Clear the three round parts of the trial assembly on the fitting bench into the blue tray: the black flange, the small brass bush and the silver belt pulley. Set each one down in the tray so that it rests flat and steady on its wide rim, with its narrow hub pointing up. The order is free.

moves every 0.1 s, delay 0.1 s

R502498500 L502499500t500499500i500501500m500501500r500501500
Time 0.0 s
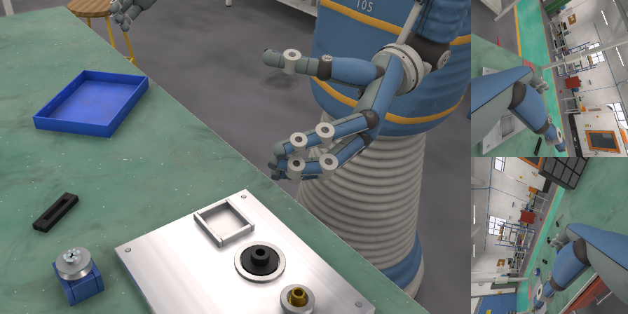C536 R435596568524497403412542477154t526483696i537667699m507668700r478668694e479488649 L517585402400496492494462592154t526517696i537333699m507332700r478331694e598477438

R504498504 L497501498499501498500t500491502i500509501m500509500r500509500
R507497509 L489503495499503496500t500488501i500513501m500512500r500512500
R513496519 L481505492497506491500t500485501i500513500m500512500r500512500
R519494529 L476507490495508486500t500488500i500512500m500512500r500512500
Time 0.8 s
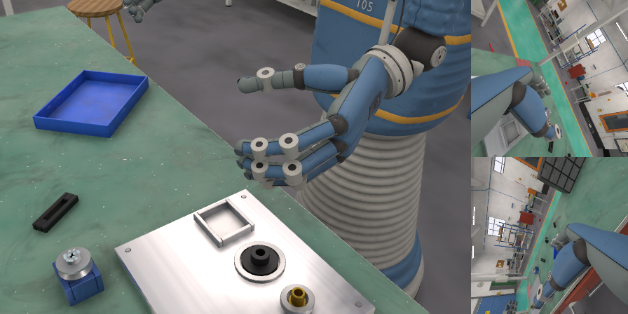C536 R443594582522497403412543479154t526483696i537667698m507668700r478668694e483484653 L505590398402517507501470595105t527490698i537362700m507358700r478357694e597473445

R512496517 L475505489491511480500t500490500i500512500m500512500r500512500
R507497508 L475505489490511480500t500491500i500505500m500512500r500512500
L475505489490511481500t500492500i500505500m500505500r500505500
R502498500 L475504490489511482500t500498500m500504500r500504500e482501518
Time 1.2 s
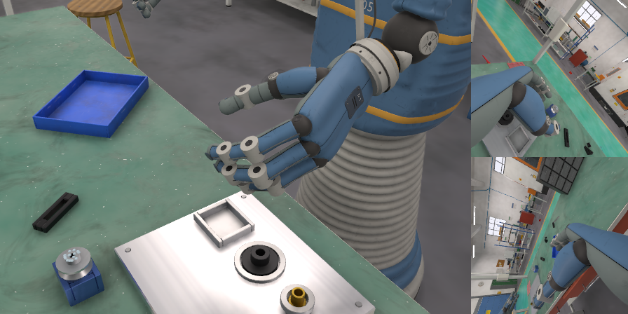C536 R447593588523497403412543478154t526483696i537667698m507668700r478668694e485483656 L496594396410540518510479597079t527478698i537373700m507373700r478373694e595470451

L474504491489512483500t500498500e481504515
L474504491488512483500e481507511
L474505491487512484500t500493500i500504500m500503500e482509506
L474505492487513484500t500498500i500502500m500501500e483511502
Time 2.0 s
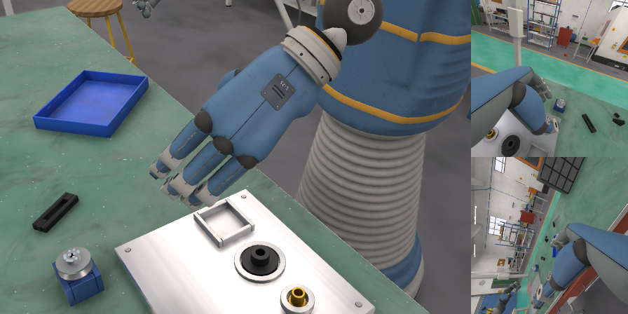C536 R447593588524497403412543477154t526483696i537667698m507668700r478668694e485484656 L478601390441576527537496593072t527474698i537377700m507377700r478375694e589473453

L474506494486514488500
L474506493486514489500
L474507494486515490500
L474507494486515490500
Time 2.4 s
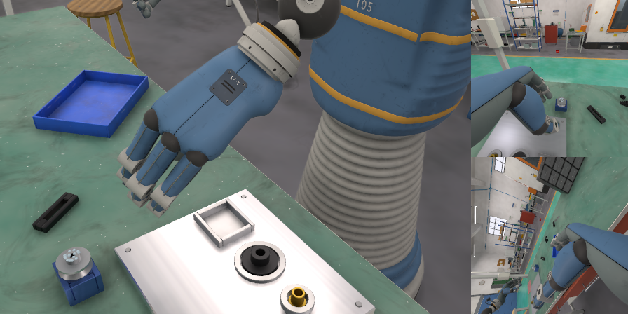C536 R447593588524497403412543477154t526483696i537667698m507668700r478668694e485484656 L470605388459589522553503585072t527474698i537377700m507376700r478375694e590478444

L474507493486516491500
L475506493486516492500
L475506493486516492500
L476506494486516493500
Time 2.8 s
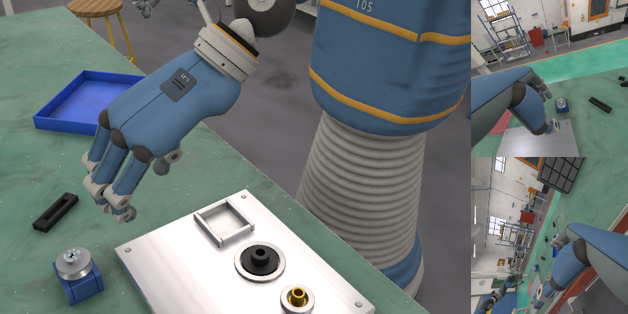C536 R447593588524497403412543477154t526483696i537667698m507668700r478668694e485484656 L461609386475596513569508572072t527474698i537377700m507376700r478375694e593490429

L476507495486517493500
L476508496486517494500
L477509496486517494500
L477510497486517494500
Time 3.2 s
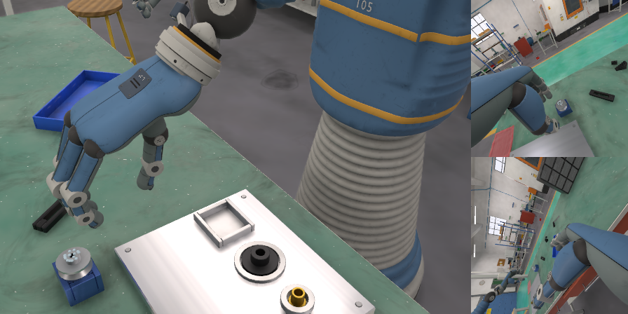C536 R447593588524497403412543477154t526483696i537667698m507668700r478668694e485484656 L453612383487599500583510555072t527474698i537377700m507376700r478375694e589502424

L478511497486518494500
L479511498486518495500
L480512497486518495500
L481512497486518496500
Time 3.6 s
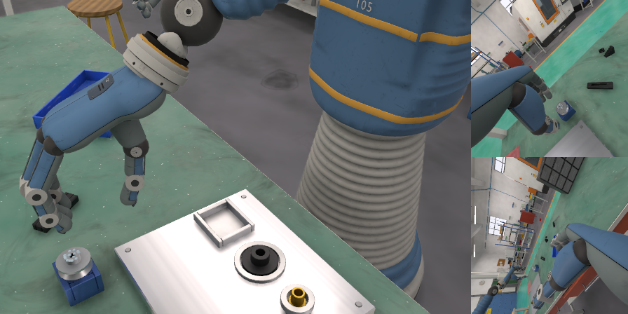C536 R447593588524497403412543477154t526483696i537667698m507668700r478668694e485484656 L445616381495599486593509534072t527474698i537377700m507376700r478375694e582512423

L480513498486518496500
L480515498486518496500
L480516497487516496500
L481516496490513497500
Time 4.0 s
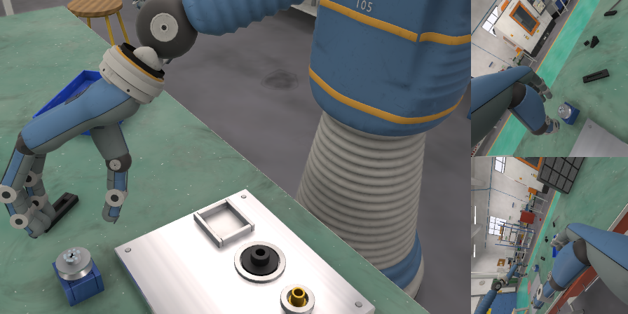C536 R447593588524497403412543477154t526483696i537667698m507668700r478668694e485484656 L438621379497596471599506512072t527474698i537377700m507376700r478375694e575523424

L486512498493509499500
L493507498
L499501500
hold
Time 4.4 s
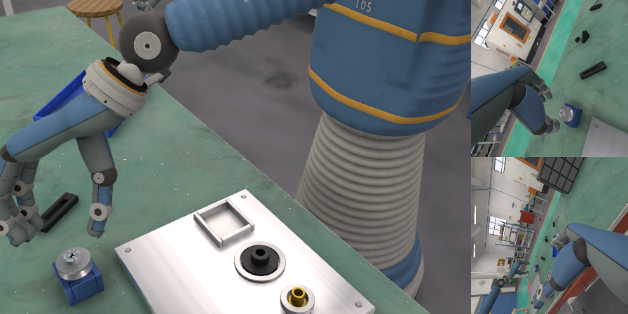C536 R447593588524497403412543477154t526483696i537667698m507668700r478668694e485484656 L433625377497593464600504501072t527474698i537377700m507376700r478375694e569532427

L503497501
hold
hold
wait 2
R503497500
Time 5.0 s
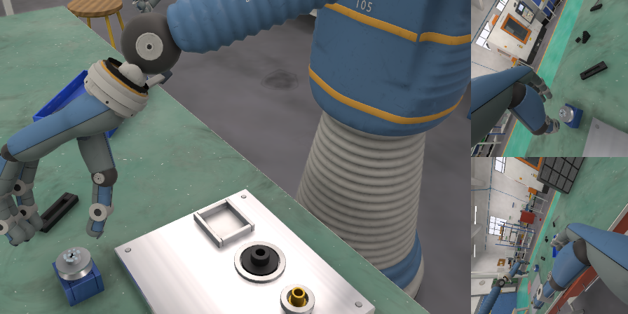C536 R447593588524496403412543477154t526483696i537667698m507668700r478668694e485484656 L433625377496593464600505501072t527474698i537377700m507376700r478375694e569532426

hold
R503497499
hold
hold
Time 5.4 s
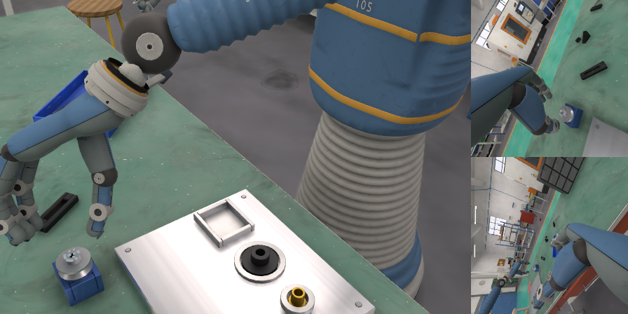C536 R447593588524497403412543477154t526483696i537667698m507668700r478668694e485483656 L433625377496593464600505501072t527474698i537377700m507376700r478375694e570532426

hold
L502505500
L502513499
L503525498e491531502
L503532497
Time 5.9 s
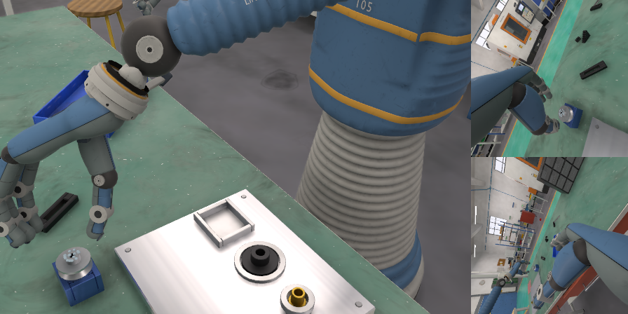C536 R447593588524496403412543477154t526483696i537667698m507668700r478668694e485483656 L433627377496593464600505501072t527474698i537377700m507376700r478375694e569533426

R502498500 L503532498
L503529500
L503521501
L503514501
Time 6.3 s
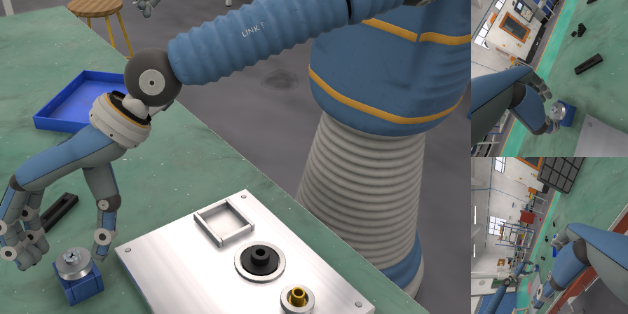C536 R447593588524497403412543477154t526483696i537667698m507668700r478668694e485483656 L433639376496593464600504501072t527474698i537377700m507376700r478375694e568541426

L503508501
L503503501
hold
hold
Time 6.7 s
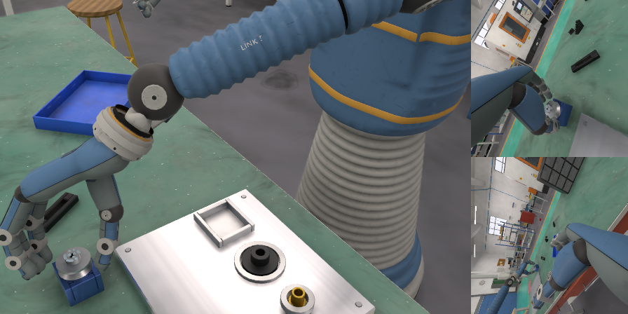C536 R447593588524497403412543477154t526483696i537667698m507668700r478668694e485483656 L433643376496593464600505501072t527474698i537377700m507376700r478375694e567543427

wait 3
L504496501
L505496502
hold
hold
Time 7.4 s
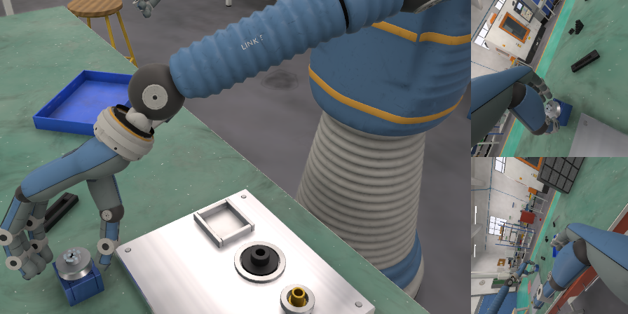C536 R447593588524496403412543477154t526483696i537667698m507668700r478668694e485483656 L433643376496593463600505501072t527474698i537377700m507376700r478375694e567542426

L503498502
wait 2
Lt500495500i500505500m500505500r500505500
hold
Lt500495500i500505500m500505500r500505500
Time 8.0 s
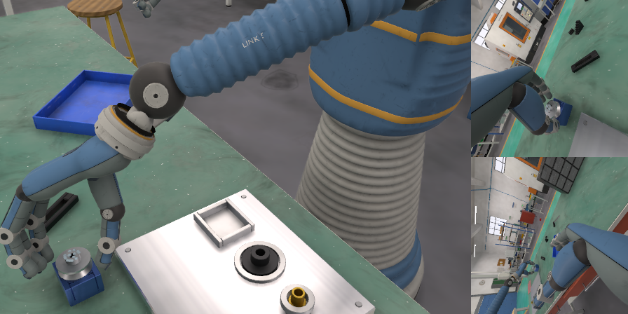C536 R447593588524496403412543477154t526483696i537667698m507668700r478668694e485483656 L434642376496593464600505501070t527473698i537378700m507377700r478376694e568542426

Lt500496500i500505500m500505500r500505500
Lt500496500i500505500m500505500r500505500
Lt500496500i500505500m500505500r500505500
Lt500496500i500505500m500505500r500505500
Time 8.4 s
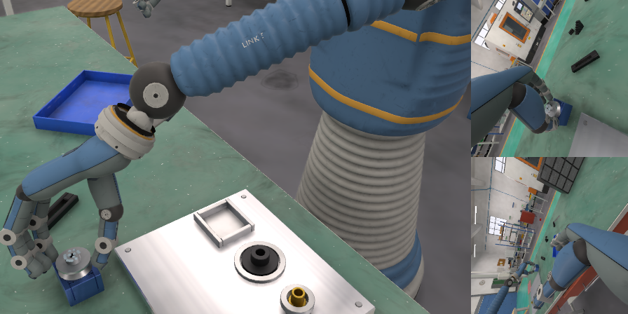C536 R447593588524496403412543477154t526483696i537667698m507668700r478668694e485483656 L434642376496593464600505501057t527467698i537385700m507385700r478384694e568542426

Lt499495500i500505500m500505500r500505500
Lt499500500i501500500m500505500r500505500
Li500499500m500505500r500505500
Lt500494499i500503500m500500499r500505500
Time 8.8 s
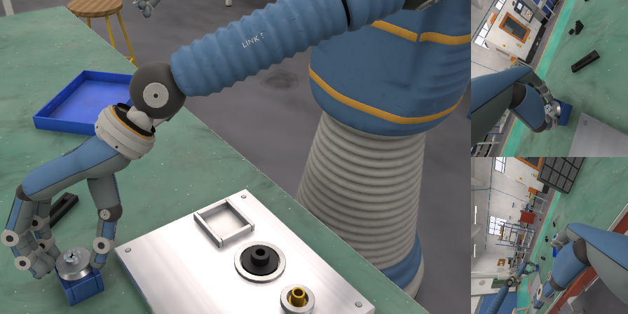C536 R447593588524496403412543477154t526483696i537667698m507668700r478668694e485483656 L434642376496593464600505501050t526465699i537388700m507390700r478390694e568542426

Lt501488498i500506499m500500499
Lt501484497i500508498m500501499
Li500508498m500503499
Li499509498m500504499
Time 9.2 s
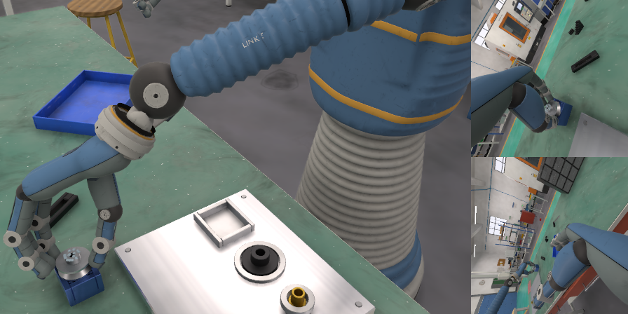C536 R447593588524496403412543477154t526483696i537667698m507668700r478668694e485483656 L434642376496593464600505501047t526462698i537388700m507390699r478395694e568542426

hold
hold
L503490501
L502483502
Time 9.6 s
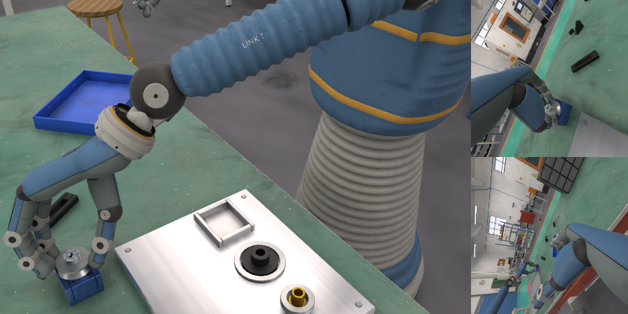C536 R447593588524497403412543477154t526483696i537667698m507668700r478668694e485483656 L434643376496593464600505501047t526462698i537388700m507391699r478395694e568542426

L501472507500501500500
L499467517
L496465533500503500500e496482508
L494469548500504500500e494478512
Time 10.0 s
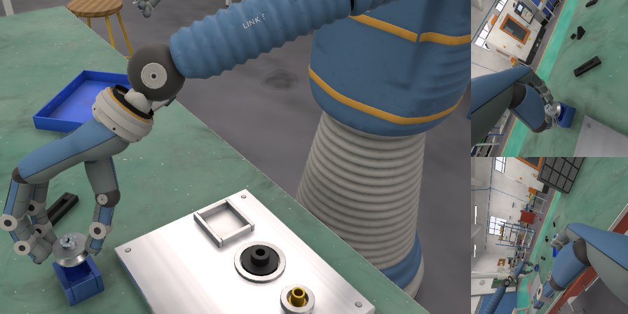C536 R447593588524496403412543477154t526483696i537667698m507668700r478668694e485483656 L433634379495593464600505500047t526462698i537388700m507391699r478395694e569536426

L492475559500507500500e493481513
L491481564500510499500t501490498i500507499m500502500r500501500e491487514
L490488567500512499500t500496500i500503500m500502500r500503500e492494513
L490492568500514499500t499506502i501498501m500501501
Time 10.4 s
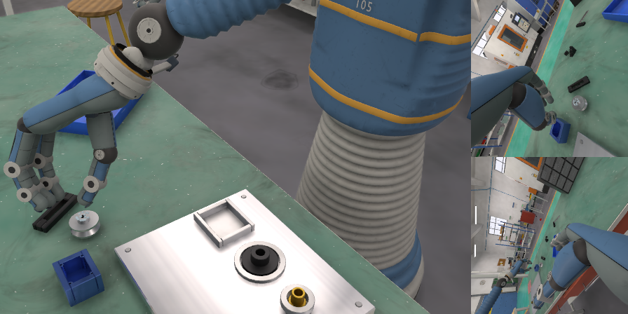C536 R447593588524496403412543477154t526483696i537667698m507668700r478668694e485483656 L429626399492593464599505491027t527449695i536398698m507395698r478396694e568525430

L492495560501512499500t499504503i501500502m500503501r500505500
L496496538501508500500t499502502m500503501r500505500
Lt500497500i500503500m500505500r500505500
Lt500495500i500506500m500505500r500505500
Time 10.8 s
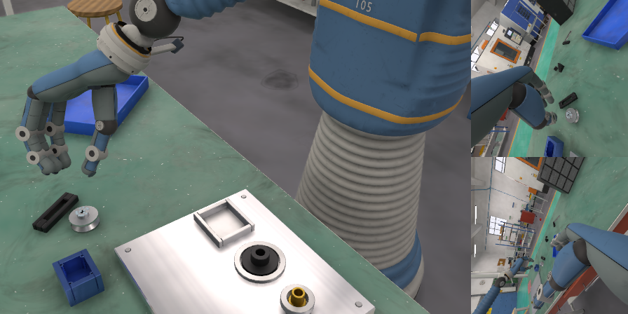C536 R447593588524496403412543477154t526483696i537667698m507668700r478668694e485483656 L426625417488593464598504478029t526453698i537398700m507398700r478401694e567521434

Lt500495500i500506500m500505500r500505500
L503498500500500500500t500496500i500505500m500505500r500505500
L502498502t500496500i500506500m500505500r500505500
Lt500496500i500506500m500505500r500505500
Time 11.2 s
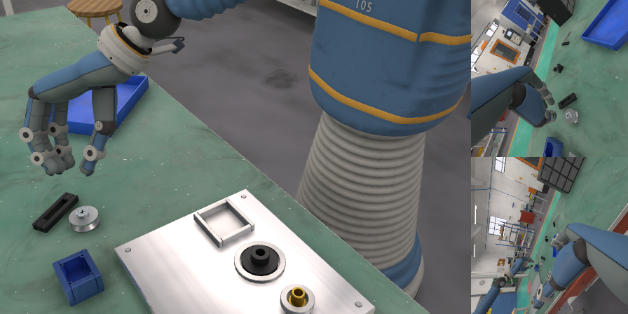C536 R447593588524497403412543477154t526483696i537667698m507668700r478668694e485483656 L426625417488593465597505478017t527447698i537405700m507404700r478408694e567521433

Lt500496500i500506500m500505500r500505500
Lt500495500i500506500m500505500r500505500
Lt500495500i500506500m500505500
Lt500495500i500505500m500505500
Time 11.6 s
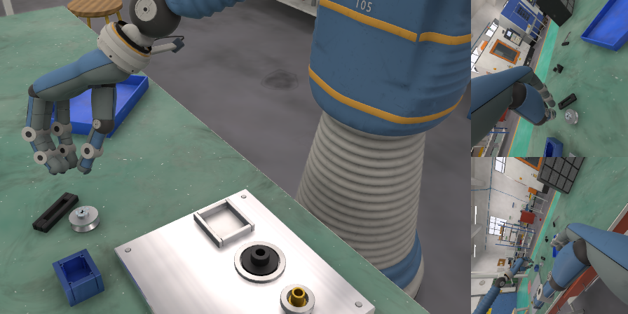C536 R447593588524496403412543477154t526483696i537667698m507668700r478668694e485483656 L426625418488593465597504478004t527442698i537412700m507411700r478414694e566521434

L502499499t500507500i500489499m500491500r500490499
L502503499500501500500t500517500i499482501m500481500r500481500
L502507498500503500500t499525500i499478500m500475500r500475501
L502511497500507501500t499526500i500481499m500475500r500475501
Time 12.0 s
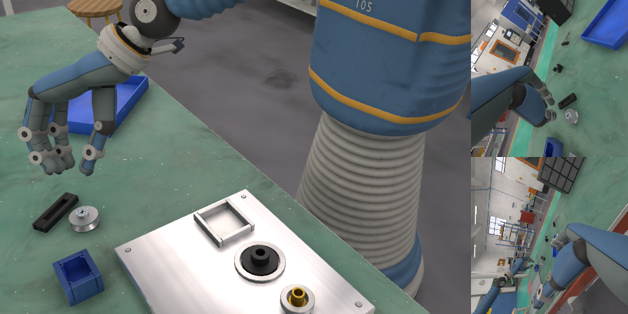C536 R447593588524496403412543477154t526483696i537667698m507668700r478668694e485483656 L426626417488593465597504477026t527451698i537401701m507399700r478400693e566521434

L502512495500511501500t500517500i500482499r500482500
L503513495500513501500i500486500r500489499
L503513494500513501500
L503513495500513501500
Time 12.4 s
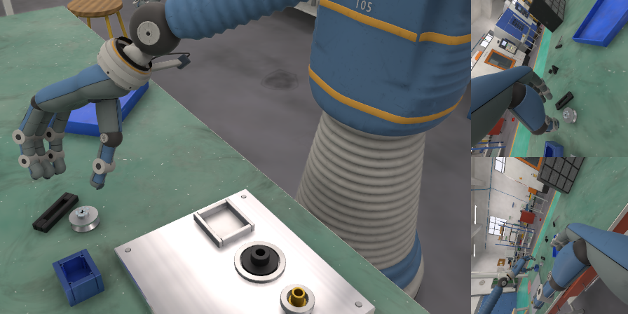C536 R447593588524497403412543477154t526483696i537667698m507668700r478668694e485483656 L425630416483593466594504465067t526472698i537379700m507379700r478378694e568530428

L502513496500513501500
L503513496500513501500
L503513496500513501500
L503514496500513501500
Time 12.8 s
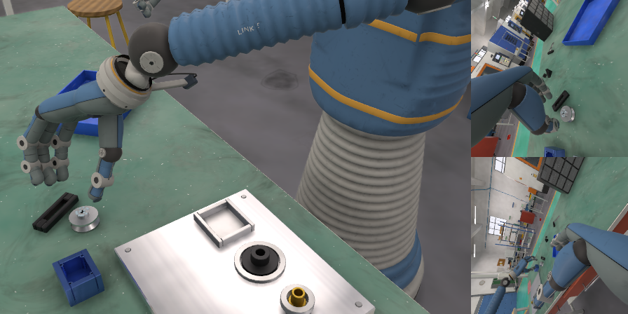C536 R447593588524497403412543477154t526483696i537667698m507668700r478668694e485483656 L425635415477592469587505450068t526473698i537378700m507378700r478377693e571542423

L503514496500513501500
L502514497500513501500
L502513498500513501500
L502513498499513501500
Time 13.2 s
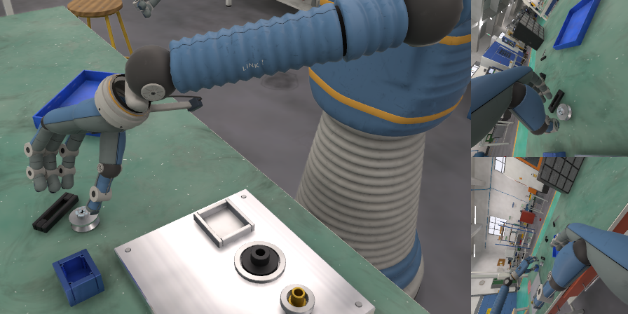C536 R447593588524497403412543477154t526483696i537667698m507668700r478668694e485483656 L425641413472592473577505437068t526473698i537378700m507378700r478377693e571554422

L503514499499513500500
L503515499499512500500
L503516500500509500500
L503518501500505500500
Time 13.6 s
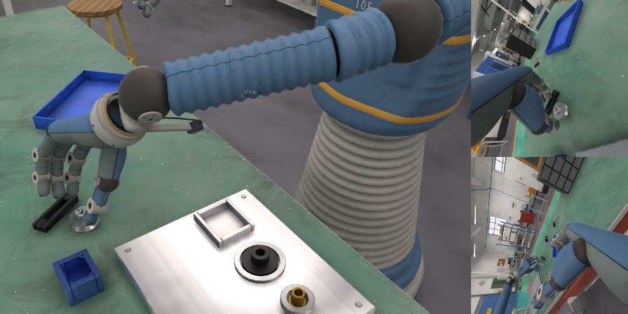C536 R447593588524497403412543477154t526483696i537667698m507668700r478668694e485483656 L425646413467592478566505425068t526473698i537378700m507378700r478377693e568563425

L503517501
L503514501
L503510500
L504508501
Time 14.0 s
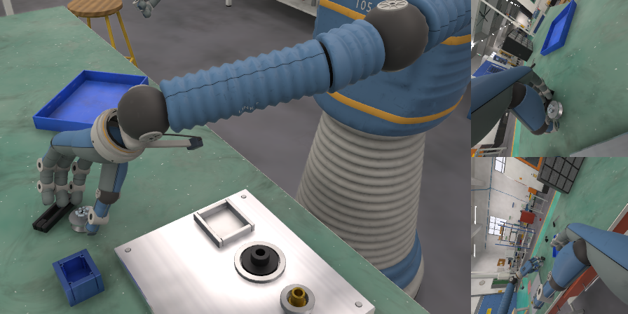C536 R447593588524497403412543477154t526483696i537667698m507668700r478668694e485483656 L425652413467592479564505423068t526473698i537378700m507378700r478377693e565568429

L503506501
L503502501
hold
Lm500499500
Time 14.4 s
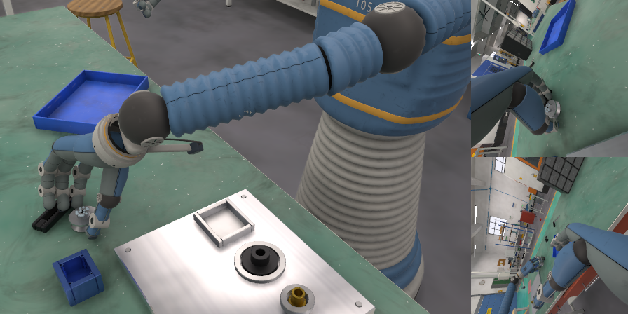C536 R447593588524496403412542477154t526483696i537667698m507668700r478668694e485483656 L425654413467592478564505423068t526472698i537378700m507379699r478377693e565569430

hold
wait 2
Lt500496500i500504500m500503500r500503500
Lt500495500i500505500m500504500r500505500
Lt500495500i500505500m500505500
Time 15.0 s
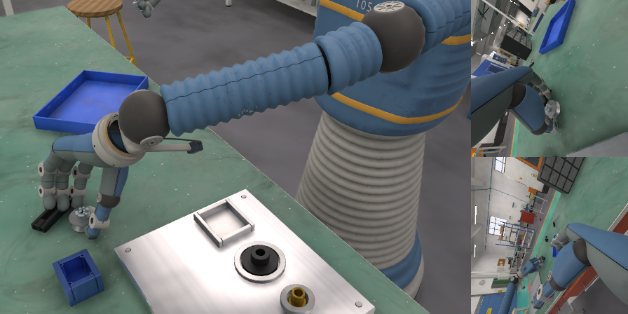C536 R447593588524496403412543477154t526483696i537667698m507668700r478668694e485483656 L425654413467592478564505424068t526472698i537378700m507379699r478378693e564569430

Lt501495500i500506500m500504500r500505500
Li501506500m500504500r500505500
L504500501t501496500i501506500m500504500
Lt501496500i500506500m500504500r500504500
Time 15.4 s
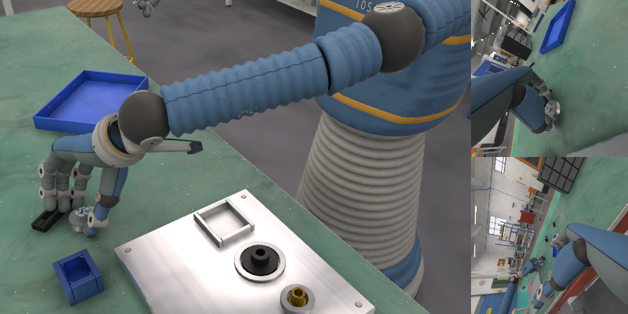C536 R447593588524496403412543477154t526483696i537667698m507668700r478668694e485483656 L425654413467592478564505423056t526467698i537385700m507385699r478384693e564569430

Lt500495500i500506500m500504500r500504500
Lt501500500i500502500m500504501r500504500
Lm500504500r500504500
Lt500501500m500505500r500504500
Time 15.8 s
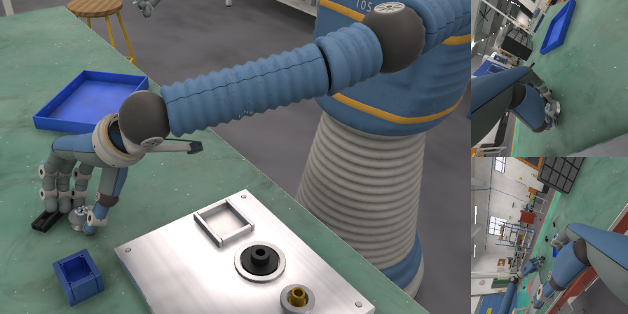C536 R447593588524496403412543477154t526483696i537667698m507668700r478668694e485483656 L425654413467592479564506423050t526465698i537387700m507390700r478389693e564569430

Lm500506500r500504500
Lt501492499i500506499m500501500r500504500
Lt501485498i500510498m500501499
Lt502479496i500513497m500502498
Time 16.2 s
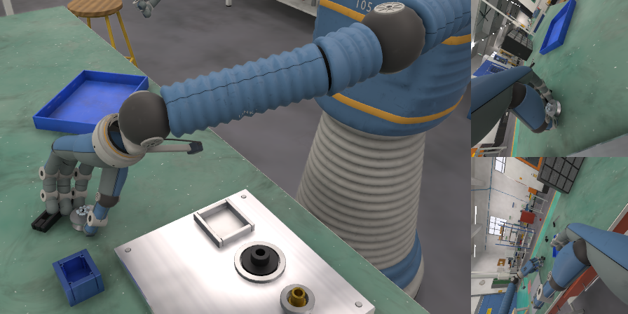C536 R447593588524496403412543477154t526483696i537667698m507668700r478668694e485483656 L425654413467592479564506424048t526465698i537388700m507394700r478395693e564569430

Lt502482496
Lt502482496i500516497m500505499r500502500
Li500515497m500505499
hold
hold
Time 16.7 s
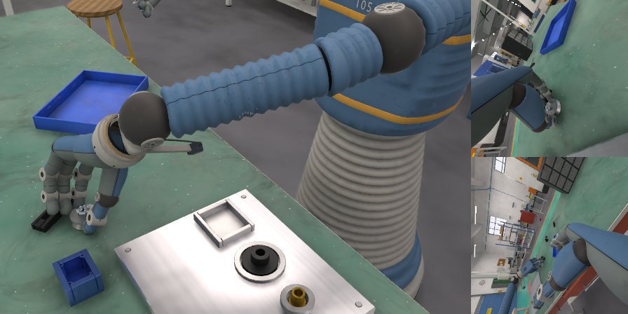C536 R447593588524496403412543477154t526483696i537667698m507668700r478668694e485483656 L425654413467592479564506424044t526461698i537387700m507395699r478398693e565570430

L504493500
L504485501
L503472503
L502460509e498483499
L500451521e499479498
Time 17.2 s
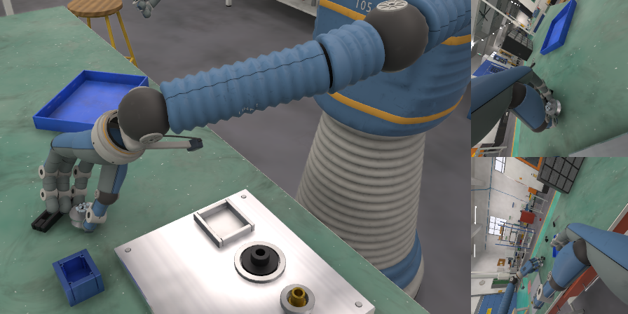C536 R447593588524497403412543477154t526483696i537667698m507668700r478668694e485483656 L425651413467592478564505424044t526461698i537388700m507395699r478398693e566567429

L497449534500501500500e497476501
L493454548
L491462557
L490472563500502500500
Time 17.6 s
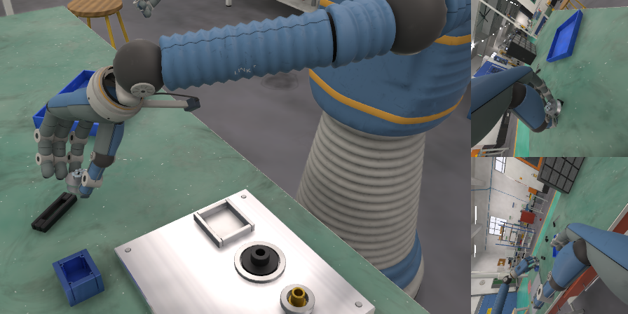C536 R447593588524496403412543477154t526483696i537667698m507668700r478668694e485483656 L423635423467592478564505423044t526461698i537388700m507395699r478398693e568557425

L489479566
L489484567501502501500
L489488568501502501500e478494525
L489492568i499516497e477496528
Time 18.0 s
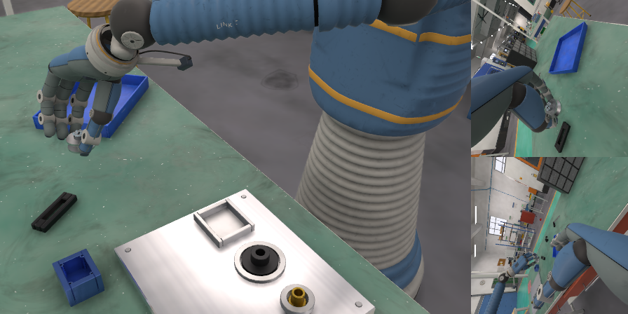C536 R447593588524496403412543477154t526483696i537667698m507668700r478668694e485483656 L419628446467592478563504422044t526461698i537388700m507395699r478398693e564548429

L489494569501502501500e475498531
L489496569500502501500e475497534
L489498569e474499537
L489499569500502501500e473501540
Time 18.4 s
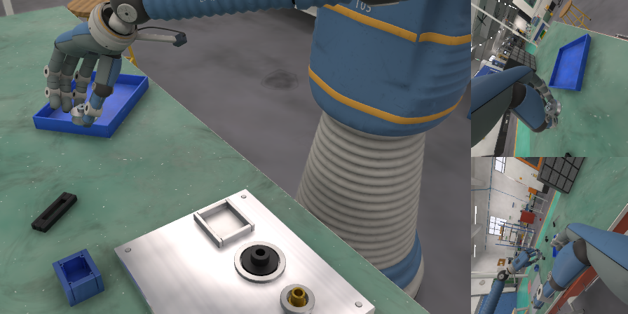C536 R447593588524496403412543477154t526483696i537667698m507668700r478668694e485483656 L414626469466592479562505421044t526461698i537388701m507395699r478398693e558543438

L489501569e474504542
L489504568501502501500e474509544
L489508568e474513547
L489512566500502501500e475516550
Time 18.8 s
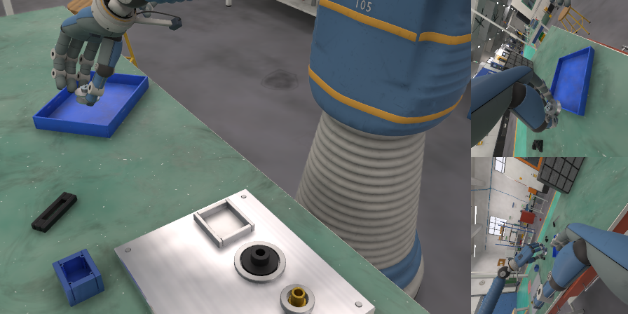C536 R447593588524496403412543477154t526483696i537667698m507668700r478668694e485483656 L409627493466592479560504420044t526461698i537388701m507395699r478398693e550541450

L490518565e477522551
L491528560
L492536552501501502500
L495539537
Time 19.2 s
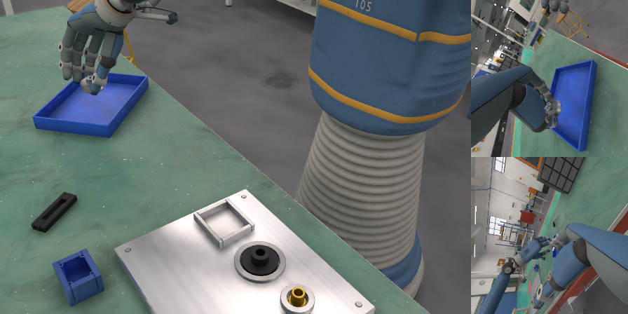C536 R447593588524497403412543477154t526483696i537667698m507668700r478668694e485483656 L404634516467592480559504420044t526461698i537388701m507395699r478398693e542545466

L498538521
L501531509
L502524502
L504517500
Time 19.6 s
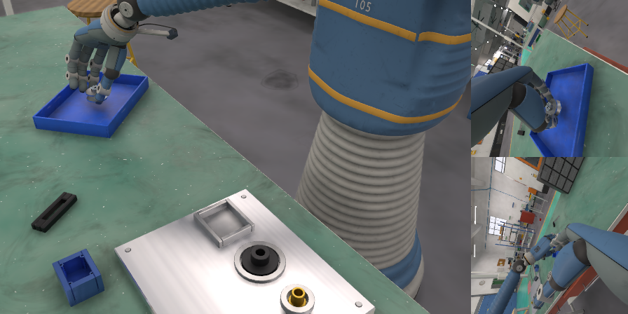C536 R447593588524497403412543477154t526483696i537667698m507668700r478668694e485483656 L402647526466592480559505419044t526461698i537388701m507395699r478398693e539555476

L503511499
L503505499
hold
hold
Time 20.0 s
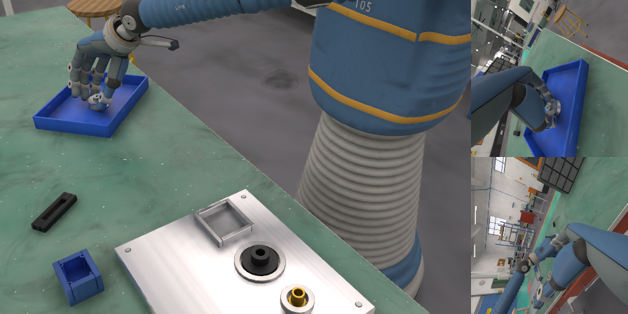C536 R447593588524497403412543477154t526483696i537667698m507668700r478668694e485483656 L402653526465592481559506419044t526461698i537388701m507395699r478398693e539558476

L503499500
hold
L503500500499500500500t501487497i499512497m501502499
L503502500t500495499i500504499m500501499
L503503500t500501500i500499500m500499500r500499500
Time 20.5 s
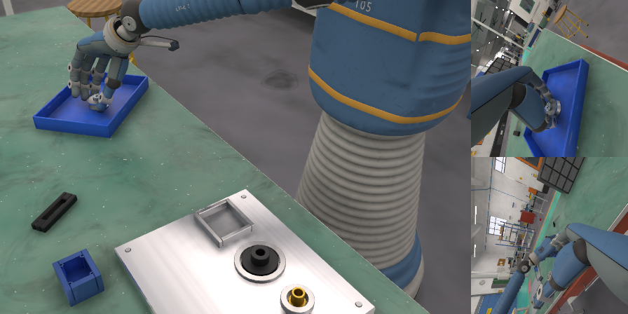C536 R447593588524496403412543477154t526483696i537667698m507668700r478668694e485483656 L402653526465592481559506419045t526462698i537388700m507395699r478398693e539559476

L503503499t500501500i500497500m500498500r500497500
Lt500502500i500496500m500496500r500496500
L503502499t500503500i500494500m500495500r500495500
L503500500t501512500i500487500m500485500r500486500
